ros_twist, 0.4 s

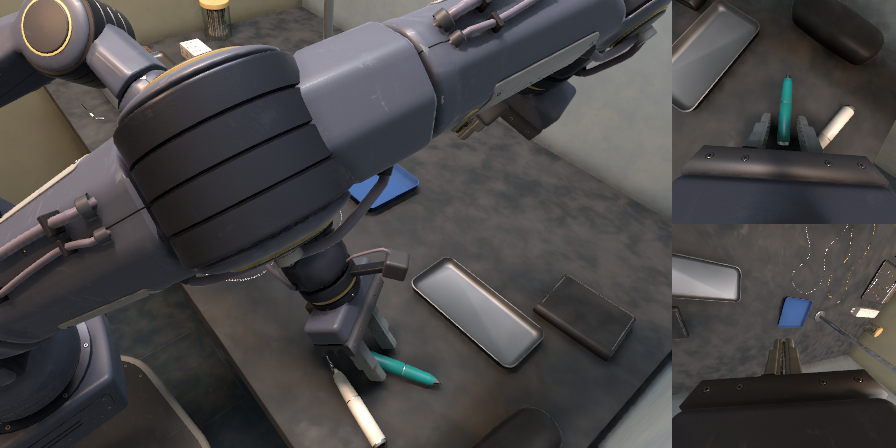R 566 -364 253, 21 46 -86, -24 88 41, 3. L 383 -426 21, 22 -49 -84, -91 -41 0, 38. Camera 104 -582 561, 53 47 -71, 70 -71 5

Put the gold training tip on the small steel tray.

right_twist: {linear: {x: -0.010, y: -0.010, z: -0.018}, angular: {x: -0.06, y: 0.01, z: -0.09}}
right_gripper: {position: 0.000}
left_twist: {linear: {x: -0.036, y: 0.067, z: 0.146}, angular: {x: 0.00, y: 0.00, z: 0.00}}
left_gripper: {position: 0.038}
